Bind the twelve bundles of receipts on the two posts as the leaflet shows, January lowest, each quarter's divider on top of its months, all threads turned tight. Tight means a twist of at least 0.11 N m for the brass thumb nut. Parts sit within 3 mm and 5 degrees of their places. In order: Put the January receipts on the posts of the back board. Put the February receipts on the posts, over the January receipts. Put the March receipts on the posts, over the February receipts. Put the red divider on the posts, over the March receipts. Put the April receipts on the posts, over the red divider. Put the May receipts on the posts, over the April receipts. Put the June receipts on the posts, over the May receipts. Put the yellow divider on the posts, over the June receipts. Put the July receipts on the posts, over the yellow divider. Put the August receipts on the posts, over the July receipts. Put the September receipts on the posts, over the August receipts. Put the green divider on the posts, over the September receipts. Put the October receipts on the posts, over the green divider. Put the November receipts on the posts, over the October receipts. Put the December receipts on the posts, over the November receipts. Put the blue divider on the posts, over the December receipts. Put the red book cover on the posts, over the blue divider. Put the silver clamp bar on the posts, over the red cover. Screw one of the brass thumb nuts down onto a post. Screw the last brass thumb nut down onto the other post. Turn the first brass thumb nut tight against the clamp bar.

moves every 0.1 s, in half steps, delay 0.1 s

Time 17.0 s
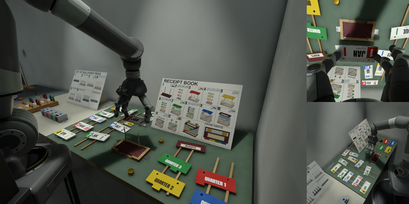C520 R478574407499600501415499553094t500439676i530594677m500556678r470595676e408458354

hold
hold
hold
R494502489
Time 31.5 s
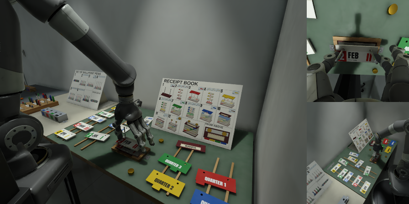C520 R471597394500600499584499446094t500439676i530595676m500557678r470595676e409459358

R499518498
R499506498
hold
hold
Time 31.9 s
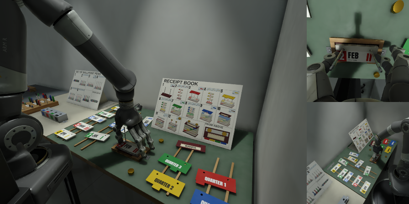C520 R471601394500600499584499446094t500439676i530595676m500557678r470595676e412460362

Rt500507500m500489500
R500498500t500501500m500501500
R500496500t500498500m500502500
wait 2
Rt500496500i500515492m500507500r500514492
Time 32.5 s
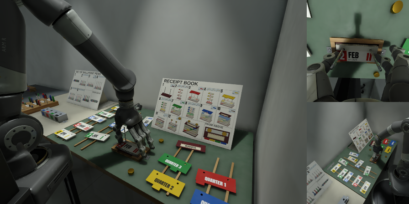C520 R471601394500600499584499446096t500438676i530595676m500558678r470595676e412460361

Rt500496500i500517491r500520489
Rt500497500i500517490r500520488
Rt500499500i500515490
Rt500496501i500506496m500505501r500501499
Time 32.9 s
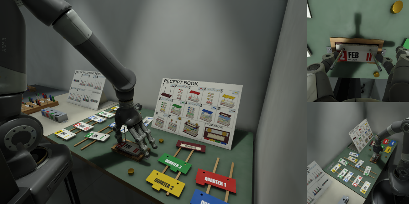C520 R471601394500600499584499446106t500435676i530610668m500564678r470613667e412460361

Rt500487502i500493504m500513501r500490506
Rt500481502i500479513m500519501r500480512
Rt500478499i500479512m500516500r500478512
Ri500483509
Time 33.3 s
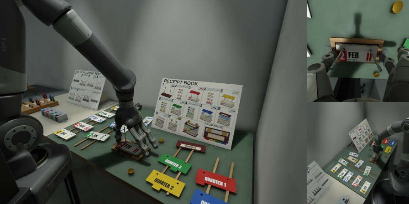C520 R471601394500600499584499446130t500423678i530608670m500577679r470607670e412460361

Rt500492498i500490504m500507499r500491504
Rt500496499m500505499
Rt500498499
R500496500
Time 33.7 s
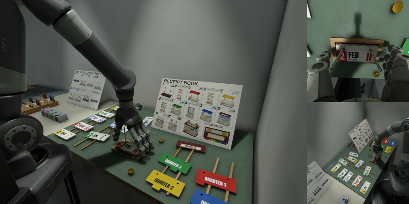C520 R471601394500600499584499446152t500409676i530591678m500589678r470591678e412460361

R500484500
R500468500t500504500i500495500m500496500r500495500
R498442501t500512500i500488500m500488500r500488500
R497420503500496500500t500503501i500498500m500499500r500499500
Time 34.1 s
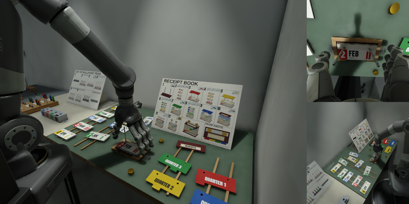C520 R472597394501600499584499446152t500409676i530589678m500589678r470589678e410459358

R488414509500478500500t500500499i500499500m500500499r500499500
R475422518500460500500t500501499i500497500m500497499r500496500
R459446532498446501500t500503499i500495500m500496500r500495500
R443470542498438501500t500504500i500496500m500495500r500496500
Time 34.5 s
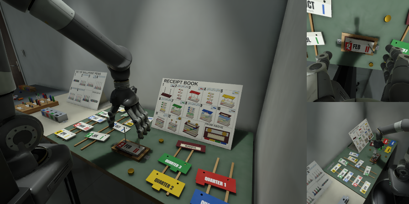C520 R469579396502600500592499461147t500414676i530583678m500584678r470583678e401458344

R433490550499434503500i500501500m500499500r500501500
R428498552499430503500t500504502i500498501m500497501r500498501
R426506553500426500500t500502500i500499500m500499500r500499500
R426510553501422502500t500502500m500498500
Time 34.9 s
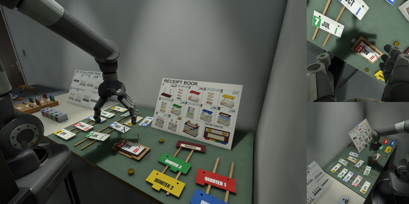C520 R454575407501600500599499511139t500417676i530580679m500579678r470580679e399458340

R428516552501420502500t500506501i500497500m500496500r500497500
R429522552501420502500t500501500i500501500m500499500r500501500
R429526550501418502500t500505501i500498501m500498501r500498501
R429526552501416502500t500498499i500501500m500502500r500501500
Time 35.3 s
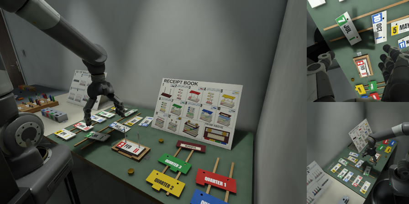C520 R438579418502600500574499567131t500421677i530578679m500576678r470578679e399458343

R429526552501416502500i500500499r500500499
R429526552501418502500i500501499m500502499
R431528551503418501500
R429528552503420501500
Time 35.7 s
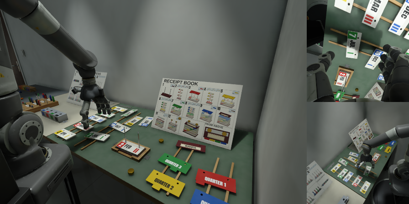C520 R422585430501600500518500598134t500420676i530578678m500578678r470578678e400458352

R429526552501424502500
R429526552501426502500
R431528551503430501500
R436530547503436501500
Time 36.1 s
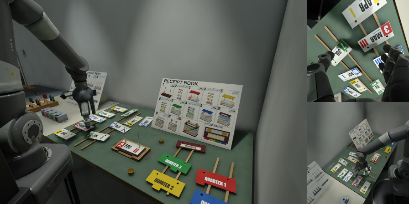C520 R406591441500600500458500591135t500420676i530578678m500578678r470578678e398460364

R446530539501442502500
R460528530501448502500
R476524517503464501500
R488518509503480501500
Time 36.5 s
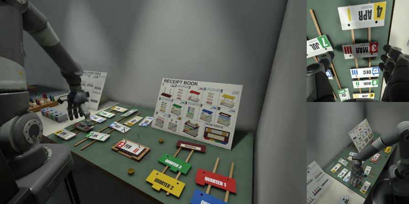C520 R394597450499600500422500562135t500420676i530578678m500578678r470578678e396462376

R497508503501492502500
hold
hold
hold
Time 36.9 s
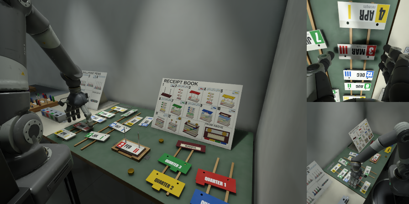C520 R392600451499600500416499555135t500420676i530578678m500578678r470578678e396463378

R502508499
R502516499
R502522499
R502526499
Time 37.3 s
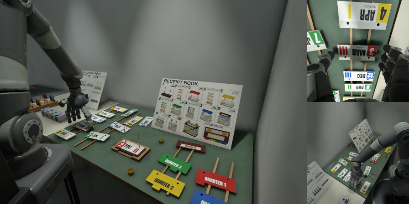C520 R393601451499600500416499555135t500420676i530578678m500578678r470578678e396464379

R500522500
R500516500
R500508500502498499500
hold
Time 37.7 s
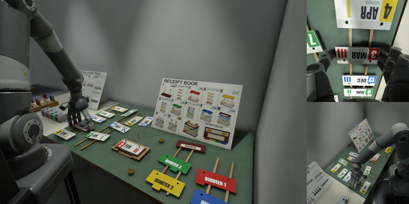C520 R393606451499600500416499555135t500420676i530578678m500578678r470578678e396465383

R499498498500500500500
Rt500505500i500496500m500495500r500495500
R500500500t500513500i500488500m500488500r500487500
Ri500488500m500488500
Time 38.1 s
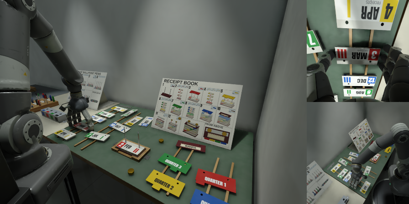C520 R393606451499600501416499554134t500420676i530578678m500577678r470577678e396465383

Ri500495500m500495500r500494500
Rt500497500i500501500m500499500r500499500
Rt500501502i500500501m500499501r500498501
Rt500505502i500497501m500497501r500496501
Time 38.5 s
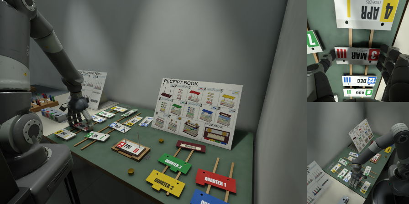C520 R393606451499600501416499554122t500425676i530570678m500570678r470570677e396465383

Rt500508502i500496501
Rt500509501i500494500m500494500r500495500
hold
Rr500494500
Rr500495501
Rm500496501
R500498500
R502488499
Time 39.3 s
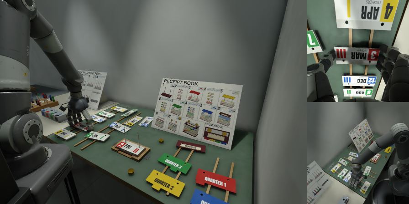C520 R393606451499600501416499554121t500425676i530568678m500569678r470569678e396465383

R505474496
R519460487
R533450475
R554448461
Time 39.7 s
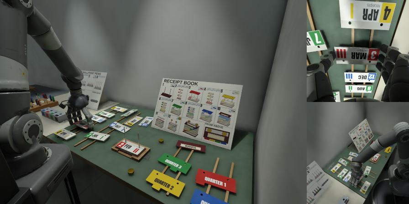C520 R395601450499600501416499554121t500425676i530568678m500569678r470569678e397463378

R571450450
R581454442
R586458438
R587460436497500499500
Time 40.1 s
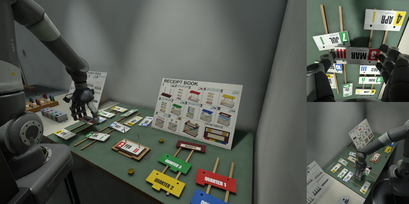C520 R409590439499600502416498554121t500425676i530568678m500569678r470569678e399459361

R587460436
R590464437
R589472435
R591482435
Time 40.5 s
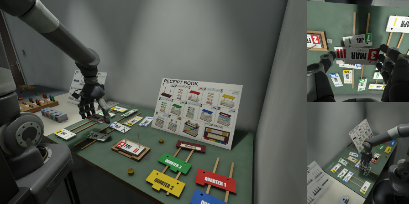C520 R429581425498600502416498554121t500425676i530568678m500569678r470569678e399458347

R595488433
R595494433
R595498433
R589502435497500497500
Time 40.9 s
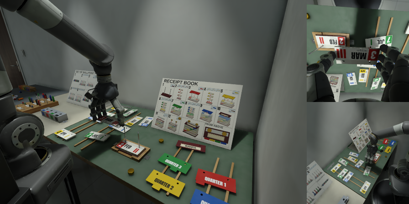C520 R449578410498600502416498554121t500425676i530568678m500569678r470569678e399458341

R583504442
R566506454
R548510468
R525512482
